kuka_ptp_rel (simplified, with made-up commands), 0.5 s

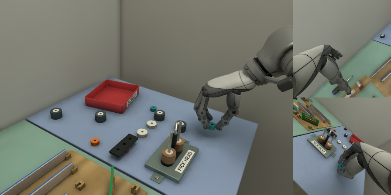R joints -6 65 -23 123 41 -46 21, 482 -390 903, 1 1 -100, 92 40 2, 13, tips 16 34 134, 25 63 135, 6 65 135, -11 59 131. L joints 42 38 -34 119 31 -100 55, 649 183 1101, 0 0 -100, -100 0 0, 104, tips 9 10 133, 25 -112 135, 6 -113 135, -11 -113 131. Torso joints 842. Base. Camera 302 77 1220, 58 -67 -48, -74 -67 5

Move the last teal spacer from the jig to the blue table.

R: PTP_REL {A1 -0.02, A2 -2.78, A3 -1.97, A4 -3.68, A5 -1.88, A6 2.22, A7 -1.87}
R: GRIP(0.0)
